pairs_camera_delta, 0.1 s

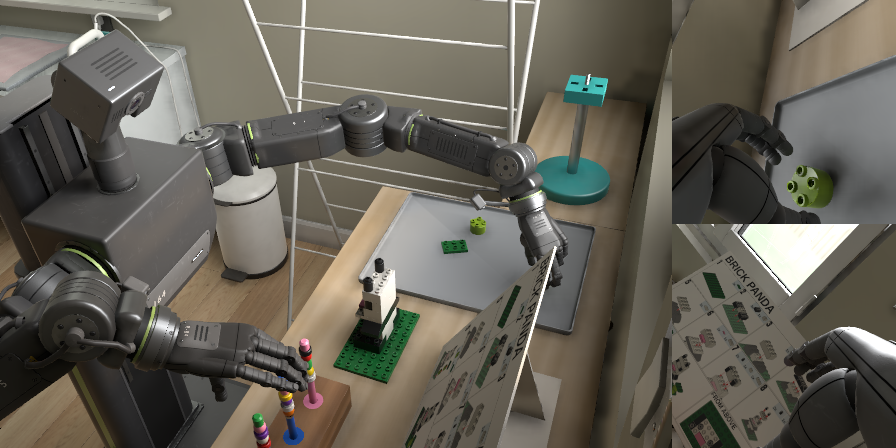R -83 172 717, 41 71 57, 91 -34 -23, 81, tips 13 -10 103, 18 89 104, 3 90 105, -11 90 102, -24 88 86. L 366 85 1172, 26 73 63, -26 -58 77, 50, tips 13 -8 105, 20 -70 105, 5 -71 105, -8 -34 55, -18 -33 50. Base. Camera 854, -8 -79 -61

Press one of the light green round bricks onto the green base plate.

R: position x=+0 y=+0 z=+0 | L: position x=+1 y=+10 z=+9 grip=-9 thumb thumb_x=+0 thumb_y=-5 thumb_z=+0 index index_x=+0 index_y=+5 index_z=+0 middle middle_x=+0 middle_y=+5 middle_z=+0 ring ring_x=+0 ring_y=+0 ring_z=-1 little little_x=+0 little_y=+0 little_z=+0 | base forward=+0 left=+0 turn_left=+0.0
